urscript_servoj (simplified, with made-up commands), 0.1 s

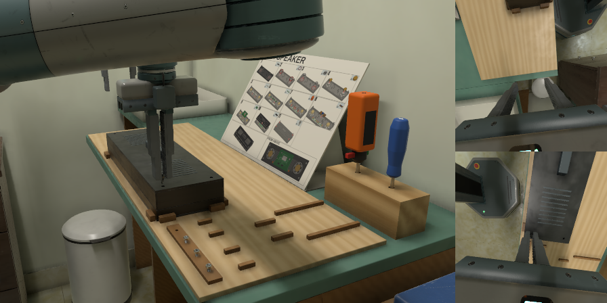R joints 101 51 -97 140 -84 86 6, 406 -219 897, 0 0 -100, 99 -15 0, 8. L joints 96 62 -85 102 95 -99 -57, 574 411 952, 0 0 -100, -99 14 0, 70. Torso joints 610. Base. Camera 97 -878 1167, 54 78 -31, 82 -57 -1
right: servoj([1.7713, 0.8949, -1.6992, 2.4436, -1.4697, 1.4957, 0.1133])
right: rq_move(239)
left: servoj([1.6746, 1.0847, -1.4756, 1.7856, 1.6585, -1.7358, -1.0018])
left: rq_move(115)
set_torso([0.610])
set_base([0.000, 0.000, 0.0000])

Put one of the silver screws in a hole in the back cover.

right: servoj([1.7560, 0.8955, -1.7069, 2.4440, -1.4906, 1.4903, 0.1141])
right: rq_move(255)
set_base([0.000, 0.000, -0.0002])
